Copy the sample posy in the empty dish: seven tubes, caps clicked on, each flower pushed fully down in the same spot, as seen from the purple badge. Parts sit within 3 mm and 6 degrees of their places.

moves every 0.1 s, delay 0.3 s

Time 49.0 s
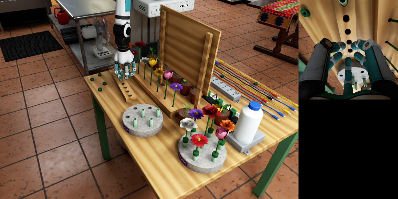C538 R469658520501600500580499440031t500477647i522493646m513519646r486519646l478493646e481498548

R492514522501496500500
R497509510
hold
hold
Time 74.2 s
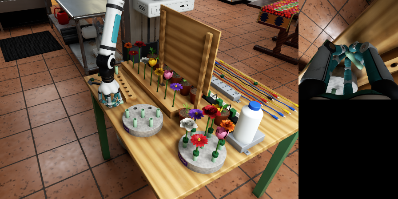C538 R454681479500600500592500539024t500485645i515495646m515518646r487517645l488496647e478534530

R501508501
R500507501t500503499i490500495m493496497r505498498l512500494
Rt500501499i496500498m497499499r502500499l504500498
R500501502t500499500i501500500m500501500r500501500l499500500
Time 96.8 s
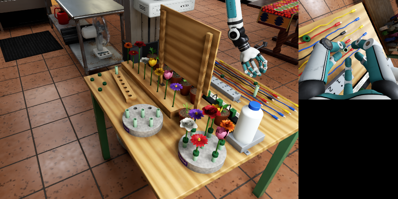C538 R655654515553575460427516433033t500476646i524492646m514520646r486520646l477493647e582516565

R501498497503492512500t500499501i501500501m501502501r499501501l498499501
R501499497503492512500m502503502
R501499497503491512500
R501500497503491511500i502499501
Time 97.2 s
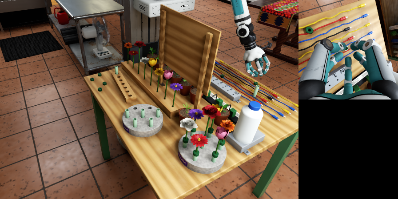C538 R655654514543585471433509427025t500479646i520494645m512516645r488516645l481494645e581515563

R501500497503491511500l499500500
R501501497503491511500
R501502497503491511500
R501501497504491510500
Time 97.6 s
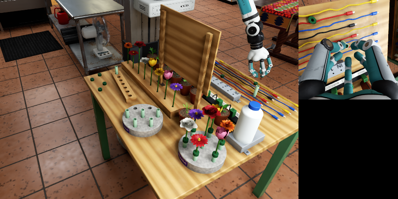C538 R656654512531593479442501419030t500477647i522493646m514519647r487518646l478493647e582518562

R502502497505490510500
R502502496505490510500
R501503497505491510500
R501502497505491509500
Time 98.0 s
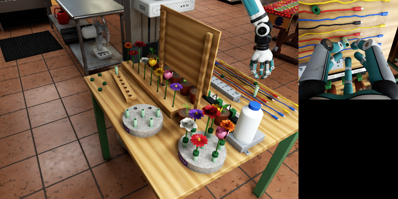C538 R657656511516598489455497411030t500477647i522493646m514519647r486519646l478493646e584526560

R501504497505493507500
R500509498503496505500
R499515500501498502500
R499519501
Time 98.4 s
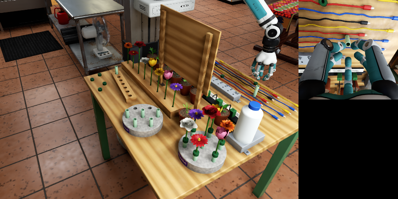C538 R657657510504600497467498406030t500477647i522493646m514519647r486519646l478493646e586534559

R499517500
R498510500500500500500
hold
hold
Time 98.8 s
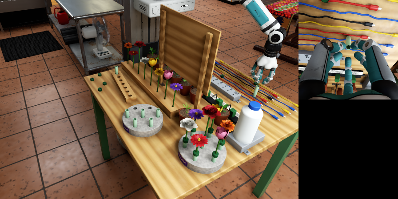C538 R658663509500600500471500404030t500477647i522493646m514519647r486519646l478493646e587544558

hold
hold
hold
R497499500
hold
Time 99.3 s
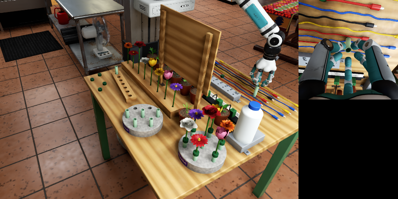C538 R657666509500600500471500404030t500477647i522493646m514519647r486519646l478493646e587546558

hold
hold
R498507500
R497516499
R496520499
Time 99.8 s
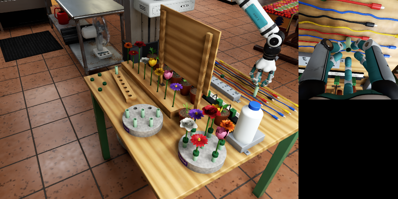C538 R657666509500600500471500404030t500477647i522493646m514519647r486519646l478493646e587546557

R498516499
R499509500
hold
hold
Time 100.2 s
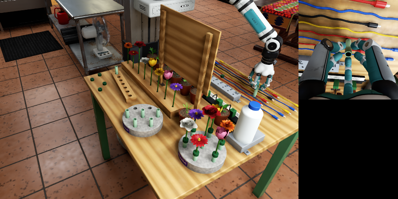C538 R657674508500600500471500404030t500477647i522493646m514519647r486519646l478493646e587553557

Rt500502500i499500500m499498500r501499500l501500500
Rt500505500i496501500m497496500r503496500l504501500
Rt500505500m497496500
Rt500506500i495502500m497496500r503496500l504502500
R498499501t500505500i495502500m497495500r503496500l505502500
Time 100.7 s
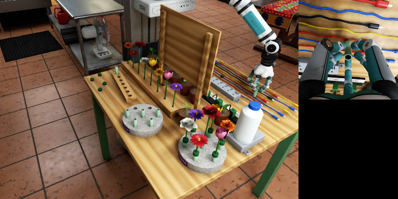C538 R657675509500600500471500404030t500477647i522493647m514519647r487519646l478493646e587554557

Rt500505500i495502500m497495500r503496500l505502500
Rt500506500i495502500m496495500r503496500l505501500
Rt500501499i495502500m499499499r500500499l505502500
Rt500503498i498501499m497497498r502497498l502501499
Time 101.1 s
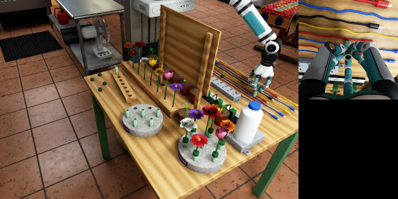C538 R657675509500600500471500404017t500485647i516495647m510513647r490514647l483495647e587554557

Rt500506496i494502496m494492495r505493495l507502496
Rt500510495i490503493m492489492r508489493l511503493
Rt500511494i488503492m491487491r509488492l513504492
Rt500510495i489503493m491488492r509489493
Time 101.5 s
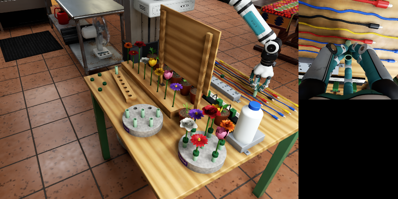C538 R657675509500600500471500404015t500486647i514496647m509513648r490513647l485496647e587554557

hold
Rm491489493l512503493
hold
hold
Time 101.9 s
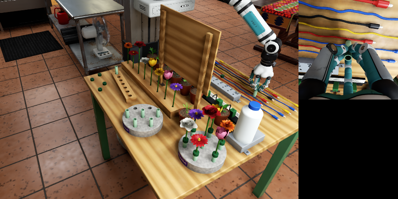C538 R657675509500600500471500404013t500486647i513496646m509511647r491512647l486496647e587554557

R499486500
R498474500
R497463500
R493458500501499500500i490504494m490489492
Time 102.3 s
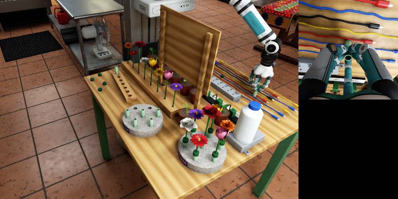C538 R656675509500600500471500404013t500486647i513496646m509511647r491512647l486496647e587554557

R487452497501497500500
R478451494500497500500
R471452492500496500500
R467454492500496501500
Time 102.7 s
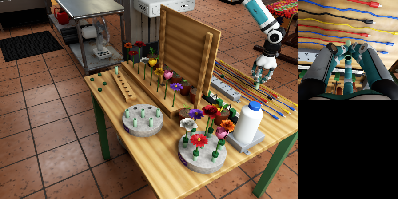C538 R654656508500600500473500404013t500486647i513496646m509511647r491512647l486496647e585535557

R466455491500496501500
R466456491500496501500l513502493
R465456491501495500500
R465456491501495500500
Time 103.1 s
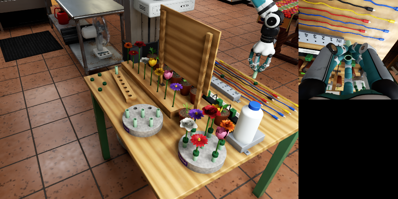C538 R643639505500600499478500403013t500486647i513496646m509511647r491512647l486496647e579519557

R465456490500496501500
R465456490500496501500
R464457491500496501500
R464457491500496501500
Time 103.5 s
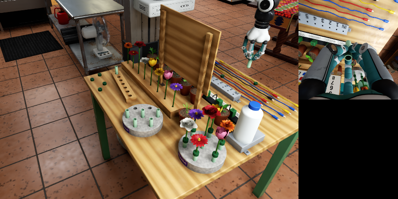C538 R627618500501600500485500401013t500486647i513496646m509511647r491512647l486495647e565499560

R464457490501495501500
R465456490501495500500
R465457490500496500500
R464457491500496500500
